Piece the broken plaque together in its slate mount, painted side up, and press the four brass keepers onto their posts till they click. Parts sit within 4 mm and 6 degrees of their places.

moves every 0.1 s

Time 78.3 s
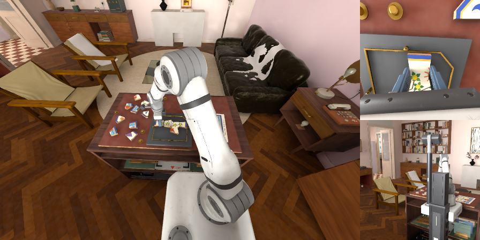C552 R468666375499600501491499600042e503541320 E503552

R501505500
R502504500
R501504500
R500504500
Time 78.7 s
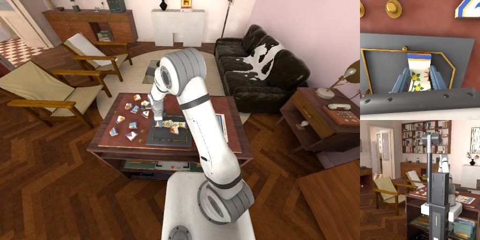C552 R468668375499600501491499600042e503542321 E503552

R500503499
R500502499
R500501500
R500501500499500500510
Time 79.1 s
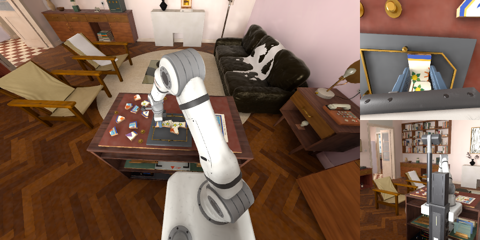C552 R468669375499600501491499600042e503542321 E503552

R500500500500500500506
R500500500500500500500
hold
hold
hold
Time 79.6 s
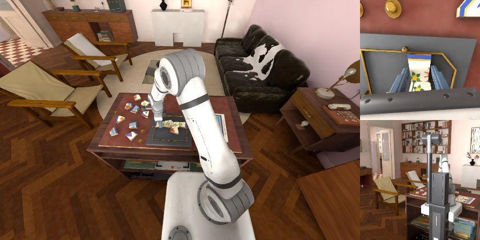C552 R468669375499600500491500600048e503543321 E503552

R500495500
R500490500
R500482500
R500476500
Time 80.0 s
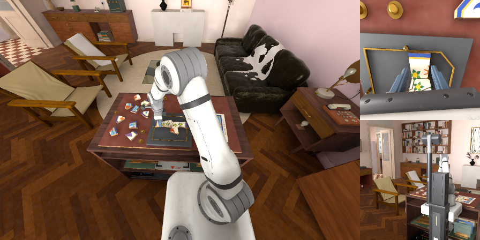C552 R468665375499600500491500600048e504541320 E503552

R500472500
R500474500
R500480500
R500486500
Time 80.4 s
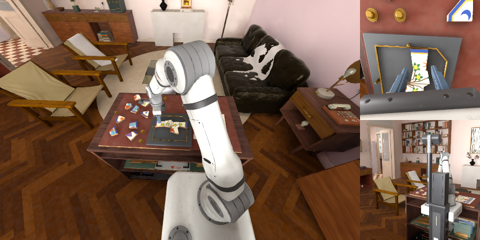C552 R468655375499600501491499600048e507536315 E503552

R500493500
hold
hold
B499500500
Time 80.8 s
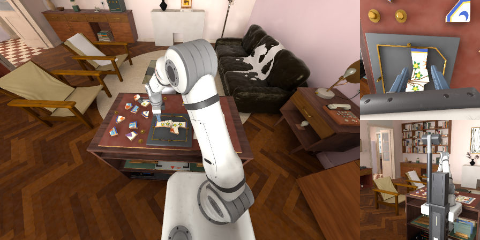C552 R468653375499600500491499600048e507535314 E503552

B492500500
B479500500
B467500500
R500498497 B460500500
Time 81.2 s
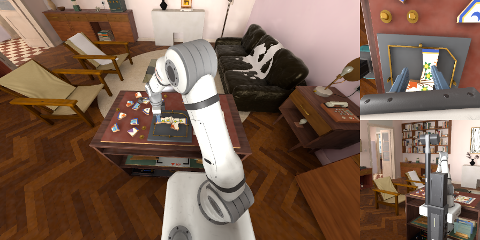C552 R468653375499600500491500600048e507536317 E503552

B459500500
B463500500
B474500500
hold
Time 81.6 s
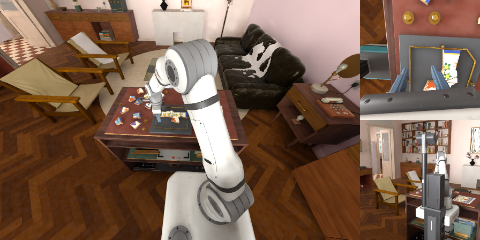C551 R468653375499600501491499600048e507535316 E503552

B497500504
B499500510
B500500519
B501500530
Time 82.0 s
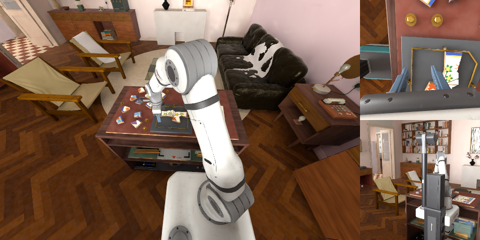C551 R468653375499600501491499600048e507536315 E503552

R499500500 B501501540
B501501549
B501501558
R499500499 B501502566
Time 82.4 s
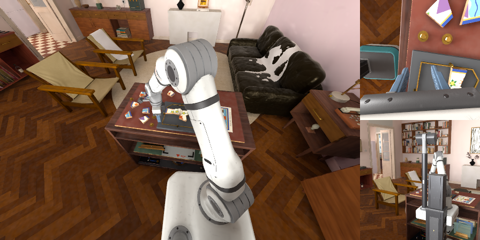C552 R468653375499600500491500600048e508535315 E503552

B501503574
B501503581
R500500500 B501505587
R499501500 B501506594
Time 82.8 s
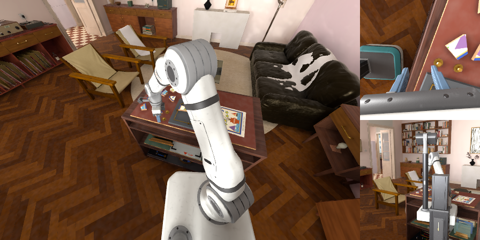C552 R468653375499600500491500600048e508535315 E503552

B502507600
B504510603
R499501501 B504511605
B502510607
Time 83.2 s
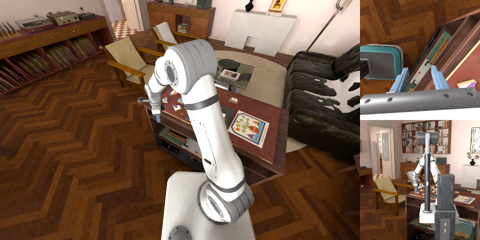C552 R468654374499600500491500600048e509535315 E503552

B502514605
B504518600
B503517602
B504518607
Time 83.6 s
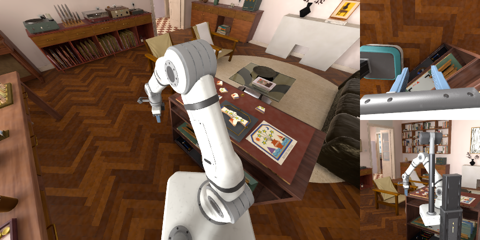C551 R467653375499600500491500600048e508536316 E503552

B509523598
R495505505 B507521589
B503517584
B505522583
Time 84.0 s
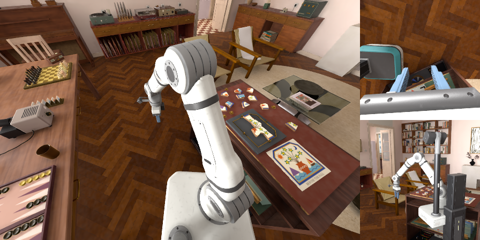C551 R466652376499600501491499600048e507536317 E503552

B504524577
B499520576
B500523578
R499500501 B502528569
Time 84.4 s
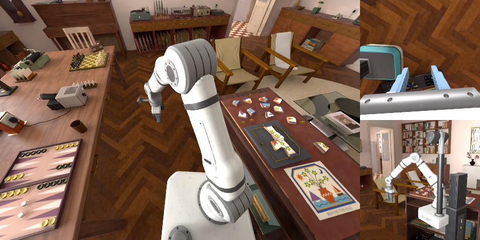C551 R467653375499600501491499600048e509535315 E503552

B499525564
B498525563
B499530552
R497505504 B498529545
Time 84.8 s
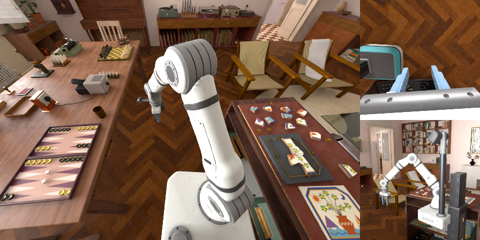C552 R468654374500600500491500600048e509535313 E503552

B497529543
B499531535
B498532525
R501501502 B497532518
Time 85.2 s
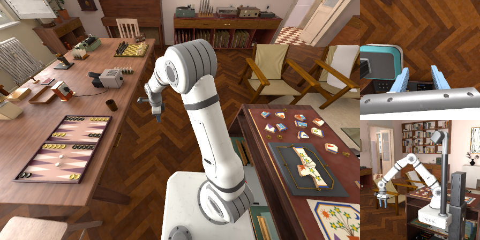C552 R468653375499600500491500600048e507535314 E503552

R503498499 B496533514
hold
B499533508
B503533508
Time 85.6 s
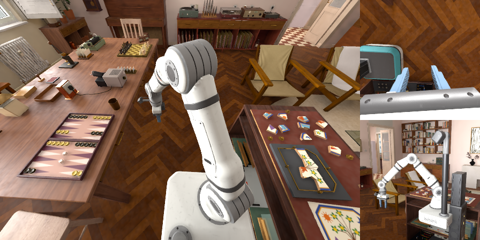C552 R468653375499600500491499600048e507536315 E503552

B509534501
B515534490
R502500502 B520533484
B524533483
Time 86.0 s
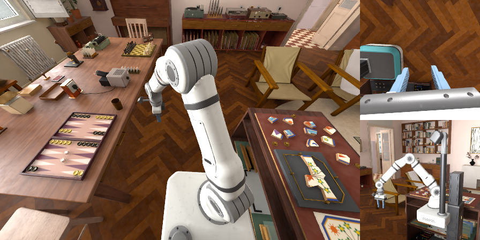C552 R468653375499600500491500600048e507535313 E503552

B528532483
B533532482
B537531482
B541531482
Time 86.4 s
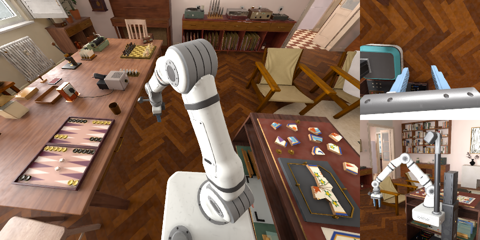C552 R468653375499600500491499600048e507535312 E503552

B544530482
B547530482
B550529482
B552528483
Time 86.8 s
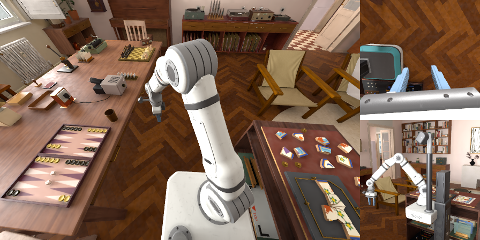C552 R468653375499600500491499600048e507535312 E503552

B553528483
B554527482
B555526482
B555526482
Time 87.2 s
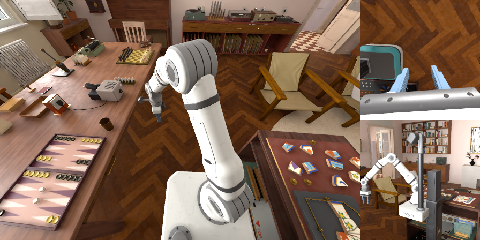C552 R468653375499600500491500600048e507535311 E503552

B555525482
B554524482
B553523482
B551523482
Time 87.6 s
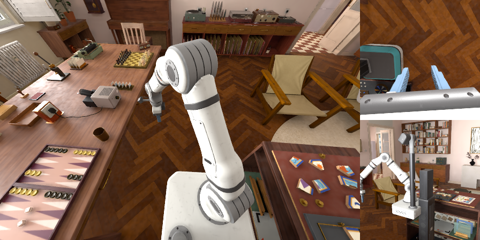C552 R468653375499600500491500600048e507535312 E503552

B549522482
B546522482
B543521481
B540521481
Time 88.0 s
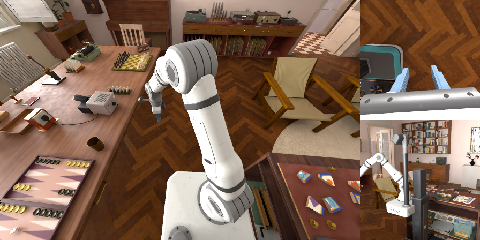C552 R468653375499600500491500600048e507535312 E503552

B537520481
B533520481
B528519481
B524519481
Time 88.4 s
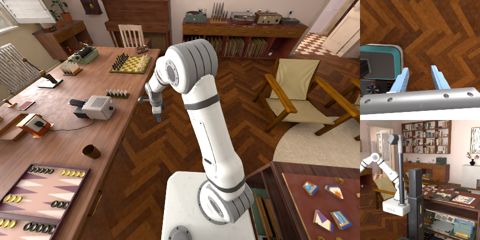C552 R468653375499600500491500600048e507535313 E503552

B519519481
B514519481
B510519481
hold
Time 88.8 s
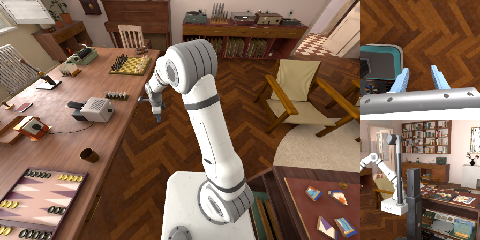C552 R468653375499600500491500600048e507535314 E503552

B502519479
R501500500 B500518479
B499518478
B499517471
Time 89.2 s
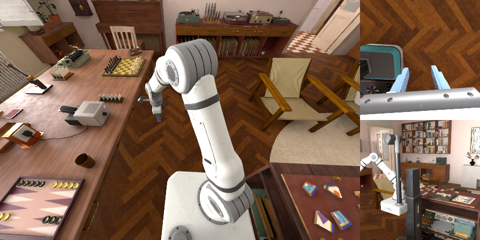C552 R468653375499600500491500600048e507535314 E503552

B499517465
B500517458
B500516450
R501500501 B500516441
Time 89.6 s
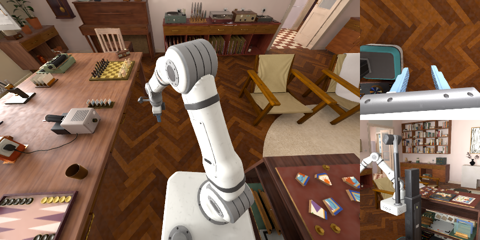C552 R468653375499600500491499600048e506535314 E503552

B500515432
R501500500500501500500 B499514424
B499514416
R501500500 B498513411
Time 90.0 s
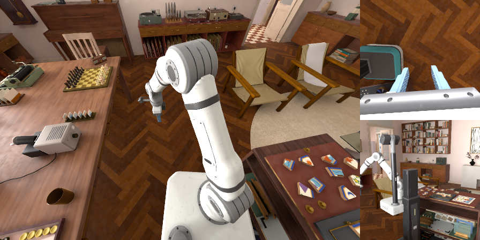C552 R469653375499600500492500600048e506535314 E503552

B499511406
B498510400
B498509394
B498507390
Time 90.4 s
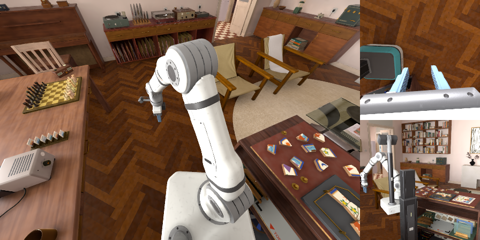C551 R469653375499600500492499600048e506535314 E503552

R501500500 B499505385
B498504380
R500500500 B498503377
B499499381
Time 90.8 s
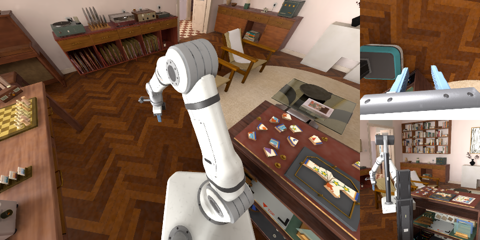C551 R469653376499600500492499600048e506535314 E503552

B500497380
B500496378
B502492384
B502492385
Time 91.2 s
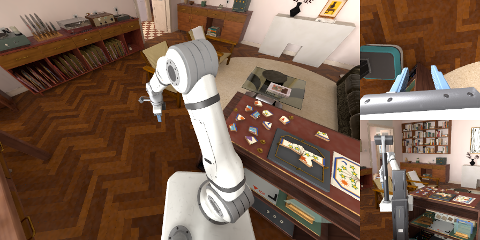C552 R469653375499600500492500600048e505536313 E503552

B500492382
B501487389
B501486395
B497487396
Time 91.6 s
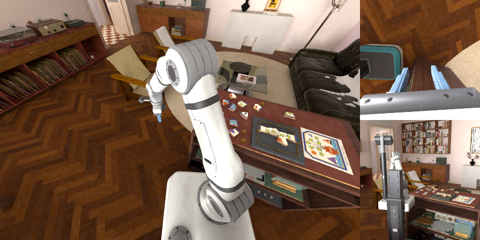C552 R469653376499600500492500600048e506536313 E503552

B497482406
B497479415
R500500499 B495479414
B496476421
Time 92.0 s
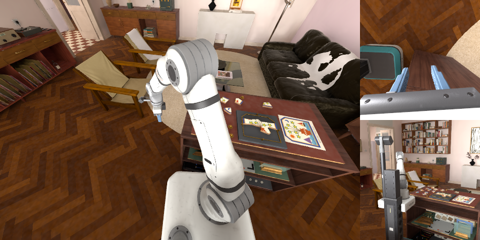C552 R469653375499600500492500600048e507535314 E503552

B496475430
B495474437
B495473447
R499499499 B495471453
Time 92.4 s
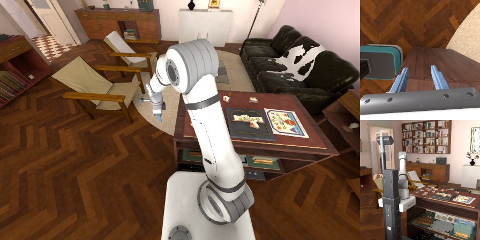C552 R469653375499600500492499600048e507535314 E503552

B496471460
B496470466
hold
R499500500
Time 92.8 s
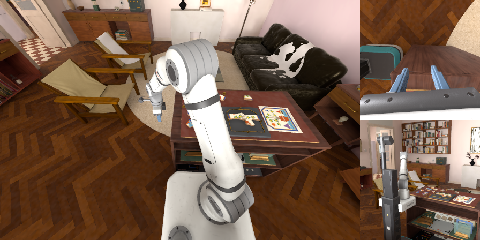C552 R469653375499600500492500600048e507535314 E503552

R499500499
R500501500500499500500
R500500499
hold
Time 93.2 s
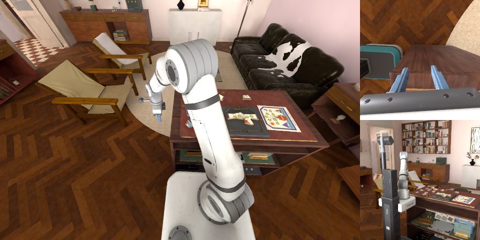C552 R469653375499600500491499600048e507535314 E503552

hold
hold
hold
hold
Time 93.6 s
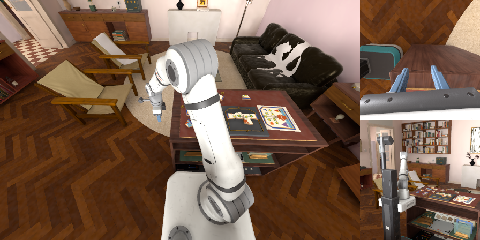C552 R469653375499600500491499600048e507535314 E503552

hold
B502500500
B510500501
B521500503
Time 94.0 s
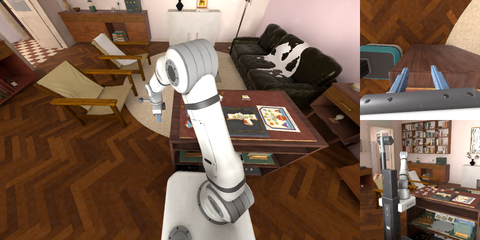C551 R469653376499600501491499600048e507535314 E503552

B532500505
B537502513
B539502515
B536503515
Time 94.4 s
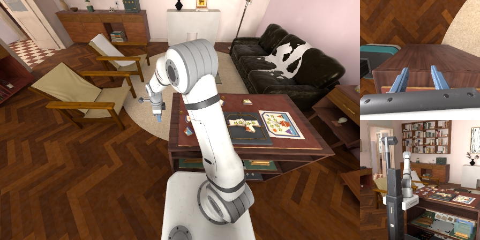C552 R469653375499600500491499600048e507535312 E503552

B530503514
B520503511
hold
hold
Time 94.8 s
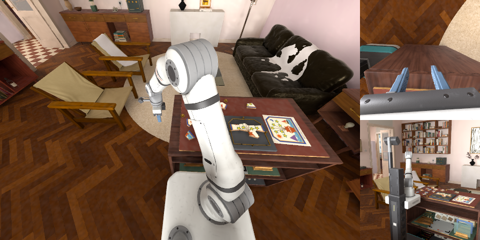C552 R469653375499600500491500600048e507535314 E503552

hold
hold
hold
hold
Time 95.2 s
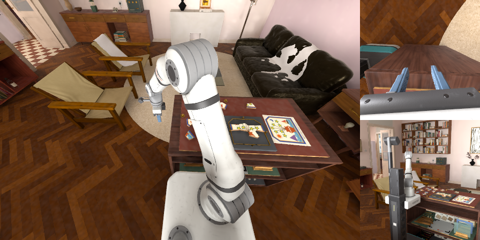C552 R469653375499600500491499600048e507535314 E503552

hold
hold
R506501504500500500520 B500500500
R513502509500501500500
R524505517
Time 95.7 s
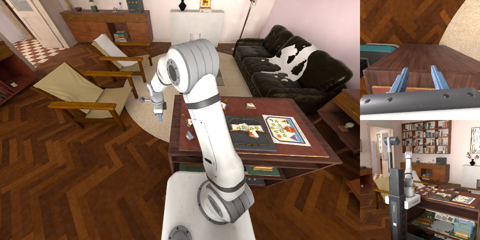C552 R471653377499600500492499600050e508536315 E503552

R532507522500502500500
R538508526500502500500
R541508529500502500500
R542508530501502500500
